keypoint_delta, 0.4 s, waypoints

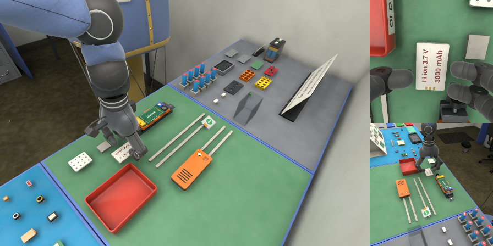R -136 495 335, -1 100 1, -76 -2 65, 42, tips 0 -33 159, 15 32 160, -15 32 160. Camera 1325, 6 75 66, 100 -8 0

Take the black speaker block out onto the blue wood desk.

R517478527503499513494499484t500500500i500500500m500500500
